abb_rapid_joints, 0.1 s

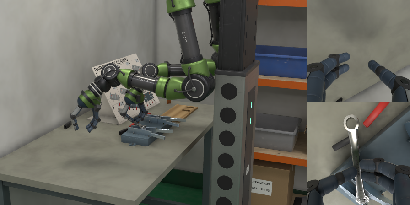R joints -34 -19 110 16 -53 155, 340 -15 863, 1 2 -100, -59 -81 -2, 4, tips 0 -11 129, 12 10 131, -12 10 131. L joints 2 -23 121 -38 -60 -119, 411 295 928, 25 6 -97, 60 77 20, 34, tips 0 26 146, 12 -25 147, -12 -25 147. Torso joints 739. Base. Camera -558 1832 1549, 38 -88 -28, -92 -40 0
T_ROB_R: MoveAbsJ [-33.9,-18.6,110.1,16.5,-53.1,154.9], vmax, fine, tool0;
T_ROB_R: g_MoveTo 4.0;
T_ROB_R: Set_thumb [0.0,-11.1,128.7];
T_ROB_R: Set_index [11.5,9.8,131.0];
T_ROB_R: Set_middle [-11.5,10.2,131.0];
T_ROB_L: MoveAbsJ [1.6,-23.1,120.9,-37.6,-59.6,-118.5], vmax, fine, tool0;
T_ROB_L: g_MoveTo 34.0;
T_ROB_L: Set_thumb [0.0,26.2,145.8];
T_ROB_L: Set_index [11.5,-24.9,147.0];
T_ROB_L: Set_middle [-11.5,-24.9,146.5];
Set_torso [738.8];
Set_base [0.0,0.0,0.0];

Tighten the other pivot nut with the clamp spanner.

T_ROB_R: MoveAbsJ [-33.0,-18.1,109.8,17.2,-53.5,153.9], vmax, fine, tool0;
T_ROB_R: g_MoveTo 0.0;
T_ROB_R: Set_thumb [0.0,9.9,110.7];
T_ROB_R: Set_index [11.5,-8.1,119.7];
T_ROB_R: Set_middle [-11.5,-8.9,116.1];
T_ROB_L: g_MoveTo 34.2;
T_ROB_L: Set_thumb [0.0,26.5,145.7];
T_ROB_L: Set_index [11.5,-24.6,147.0];
T_ROB_L: Set_middle [-11.5,-25.6,146.9];
